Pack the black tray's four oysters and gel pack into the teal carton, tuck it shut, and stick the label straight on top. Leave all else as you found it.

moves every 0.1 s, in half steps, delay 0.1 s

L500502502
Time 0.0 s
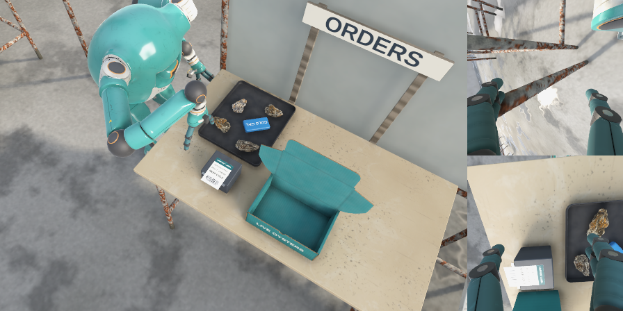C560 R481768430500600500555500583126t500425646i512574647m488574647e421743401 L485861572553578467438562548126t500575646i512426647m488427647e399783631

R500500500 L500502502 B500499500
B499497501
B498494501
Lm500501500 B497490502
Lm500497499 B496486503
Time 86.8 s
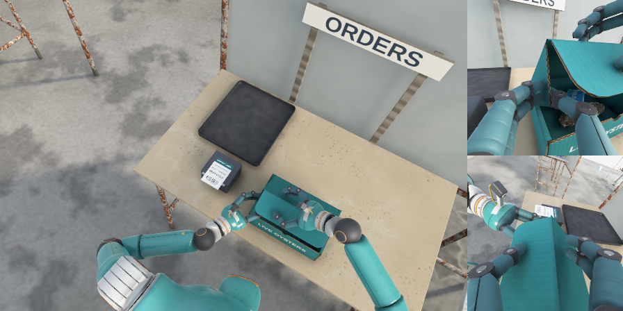C560 R553754356438555556549472582062t500460645i512539646m488539646e620740258 L535773367576511564564500423000t500509645i512492646m488493647e418780321

Lt500502500i500498500m500498500
Lt500503500i500497500m500497500
Lt500504500i500496500m500496500
Lt500512500i500487500m500486499
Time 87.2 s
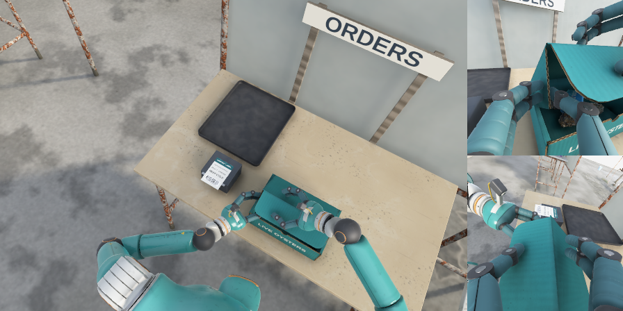C560 R553754356438555556549472582064t500458645i512539646m488539646e620740258 L535772366577511563564500423005t500511645i512489646m488489647e418780321

Lt500519500i500478500m500476498
Lt500524500i500475500m500475499
Rt500502500 Li500482500m500482500
R504502502 Li500491500m500491501
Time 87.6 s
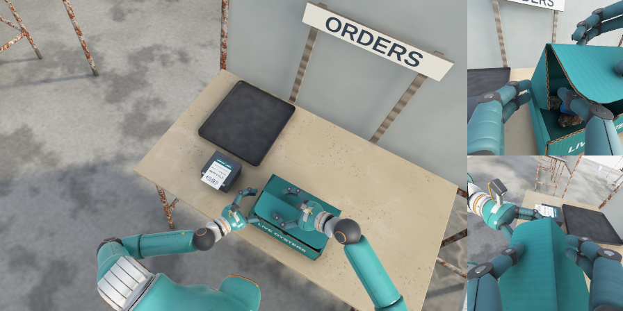C560 R553754356438555556549472582065t500457645i512539646m488539646e620740258 L535772366577511563564500423048t500532646i512468647m488467646e418780321

Rt500503500
L498500498m500499500
Rt500504500 L492500492t500501500
L483498483502500502500
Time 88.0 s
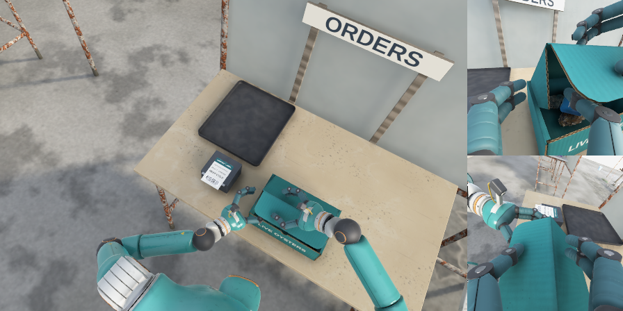C560 R553754356438555556549472582065t500457645i512539646m488539646e620740258 L535772365577511563564500423060t500539645i512462647m488462647e417780320

Rt500505500 L467502481508500508500
L452510486513498517500
L450514510517498529500e455462522
Rt500505500 L459514534513498538500e468442563
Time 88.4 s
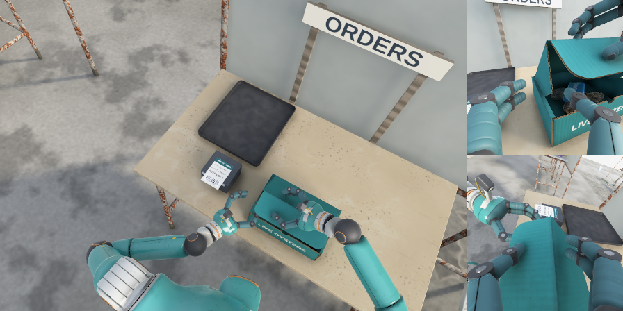C560 R553754356438555556549472583064t500458646i512539646m488539646e620740258 L527774363575514565564510424060t500539645i512462647m488462647e411778318

L482506557494496544500e502426606
L505492570476494545500e541416632
L521488575464496547500
L525486571460498545500
